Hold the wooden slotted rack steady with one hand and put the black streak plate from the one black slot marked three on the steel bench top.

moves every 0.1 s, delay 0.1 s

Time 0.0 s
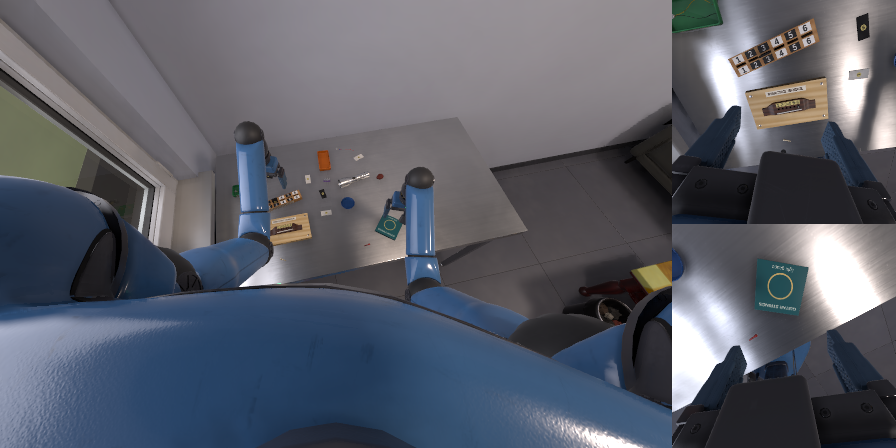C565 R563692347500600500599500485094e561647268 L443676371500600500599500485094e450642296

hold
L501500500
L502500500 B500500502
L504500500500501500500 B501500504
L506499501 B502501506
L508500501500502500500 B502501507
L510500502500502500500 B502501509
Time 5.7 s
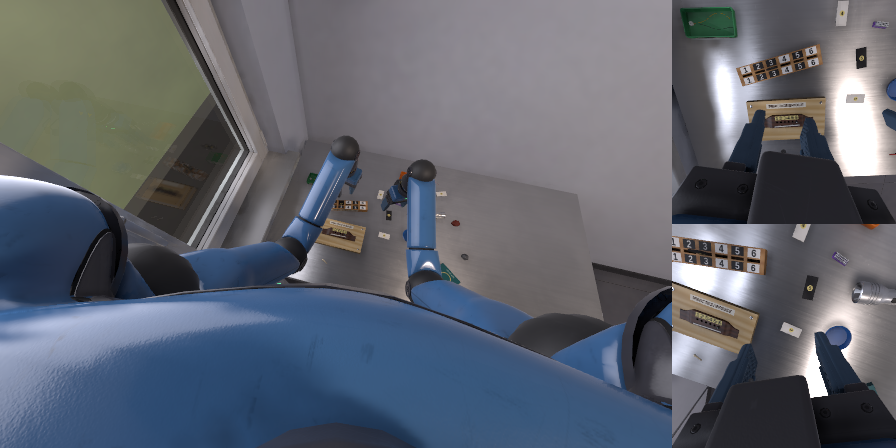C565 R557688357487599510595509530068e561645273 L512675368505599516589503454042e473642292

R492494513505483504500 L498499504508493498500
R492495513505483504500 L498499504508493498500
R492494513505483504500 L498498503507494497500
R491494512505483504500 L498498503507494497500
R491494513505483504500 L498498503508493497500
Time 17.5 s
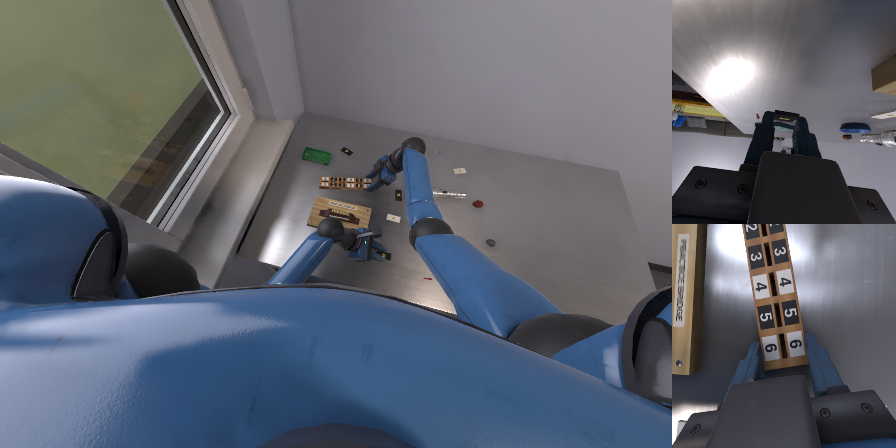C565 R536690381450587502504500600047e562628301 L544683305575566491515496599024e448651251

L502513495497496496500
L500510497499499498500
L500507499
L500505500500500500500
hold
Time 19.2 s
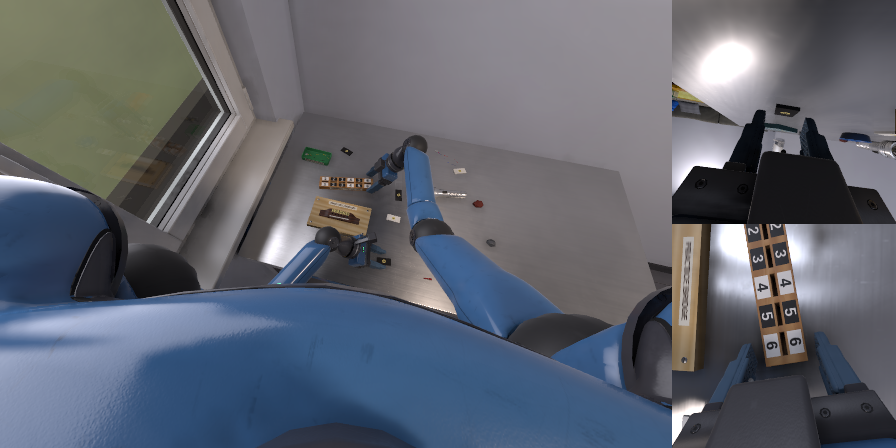C565 R536687381450587502504500600067e562629300 L544687303578561492511500599042e445651248

R513467500 L488468501
R515464499 L486465501
R514466500 L486466501
R512471500500500500500 L488471502
R508479499 L492480501
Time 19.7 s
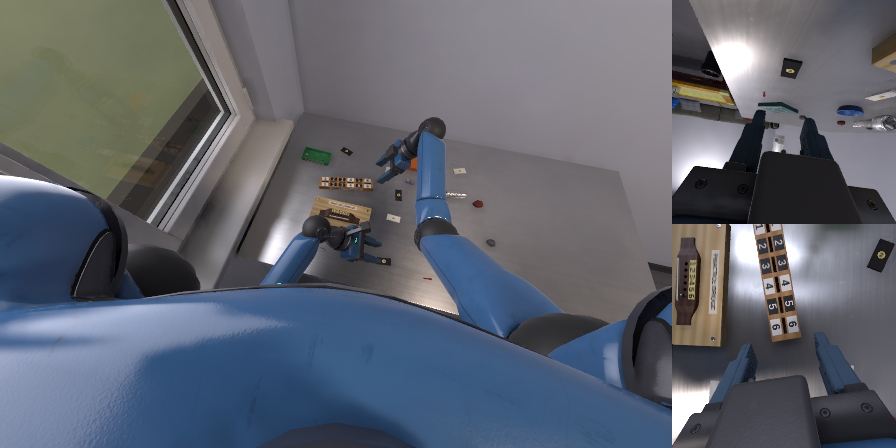C565 R544669381450587502504500600067e565629301 L537670304578562492511500599042e445650245

R505488499 L495488501
L498494500
R501498500
hold
hold
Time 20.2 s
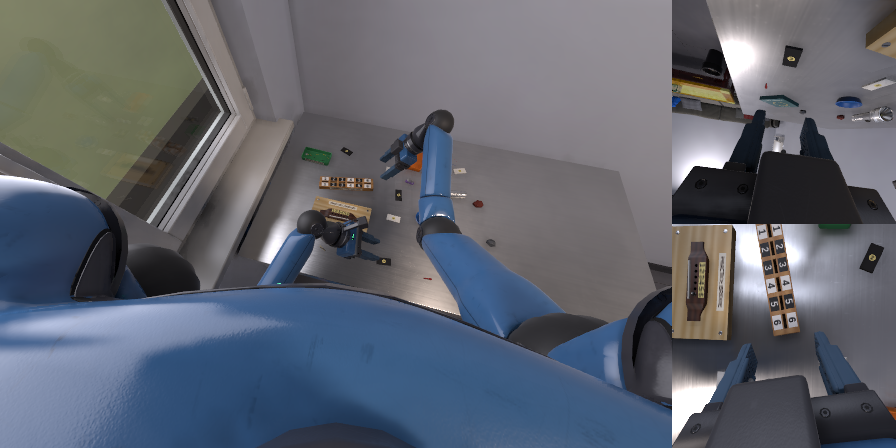C565 R546665381450587502504500600067e566628301 L535665304578561492511500599042e445650245

hold
hold
hold
hold
hold
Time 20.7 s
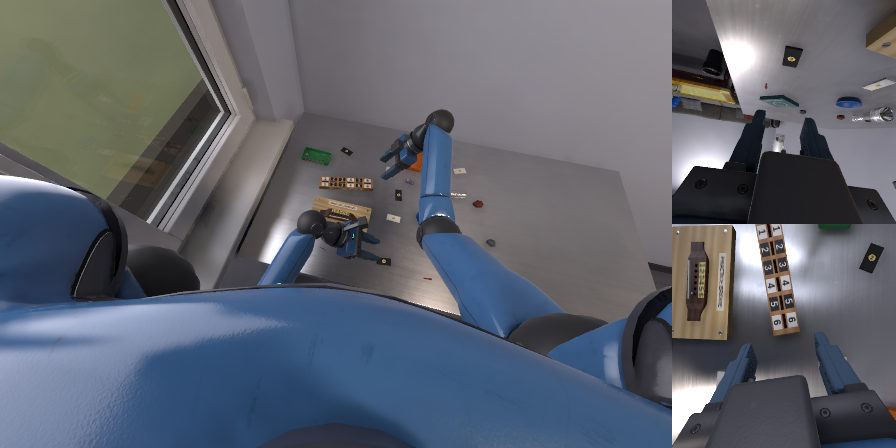C565 R546665381450587502504500600067e566628301 L535665304578561492511500599042e445650245

hold
hold
hold
hold
hold
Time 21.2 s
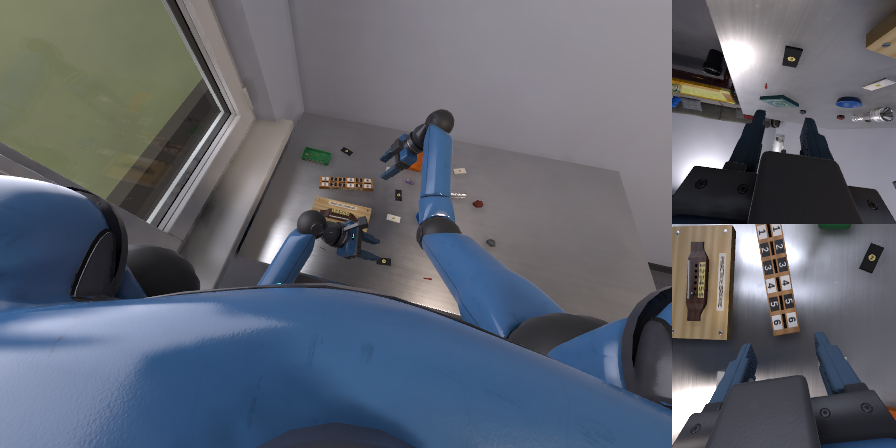C565 R546665381450587502504500600067e566628301 L535665304578561492511500599042e445650245

done
